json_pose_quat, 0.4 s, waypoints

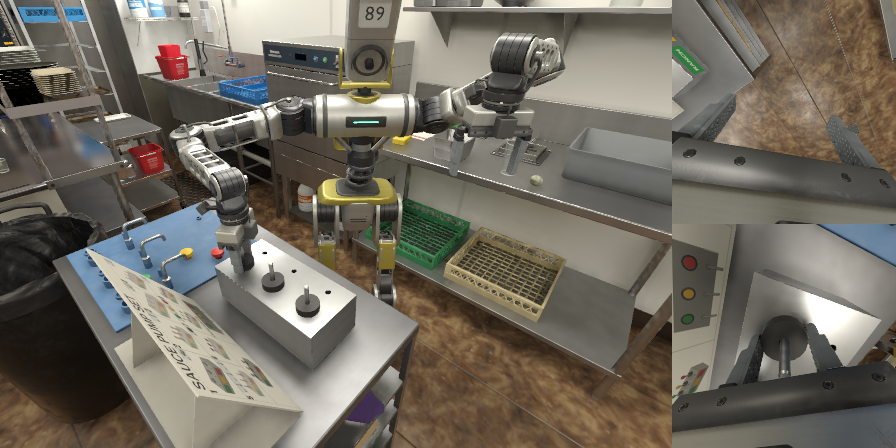R 427 -330 127, 0 0 -100, -98 17 0, 51. L 452 199 372, 0 0 -100, 0 100 0, 110. Base. Camera 1055 -130 646, -83 4 -55, 5 100 0
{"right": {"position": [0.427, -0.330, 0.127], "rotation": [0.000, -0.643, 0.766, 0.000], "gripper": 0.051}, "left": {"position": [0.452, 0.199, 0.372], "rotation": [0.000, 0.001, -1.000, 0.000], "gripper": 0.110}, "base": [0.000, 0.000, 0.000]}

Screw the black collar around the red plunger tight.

{"right": {"rotation": [0.000, -0.610, 0.793, 0.000], "gripper": 0.041}}
